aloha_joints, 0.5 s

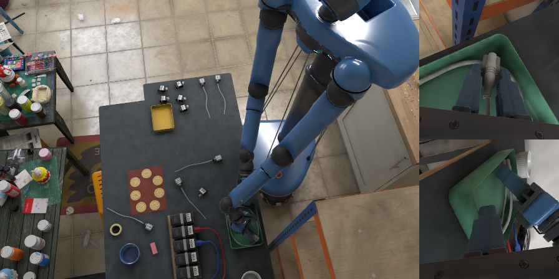R joints -47 19 54 54 -14 32, 491 283 49, 47 78 -42, 21 36 91, 0. L joints 6 33 41 -42 -85 -57, 554 418 29, -20 66 -73, 88 45 16, 23. Torso joints 736. Base. Camera 877 561 1781, -22 -34 -91, -85 53 0
[0.107, 0.576, 0.709, -0.741, -1.491, -0.999, 0.24, -0.813, 0.333, 0.944, 0.940, -0.245, 0.551, 0.00, 0.736, 0.000, 0.000, 0.000]

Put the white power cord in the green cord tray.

[0.109, 0.581, 0.700, -0.741, -1.488, -0.998, 0.39, -0.812, 0.337, 0.933, 0.945, -0.247, 0.548, 0.01, 0.736, 0.000, 0.000, 0.001]
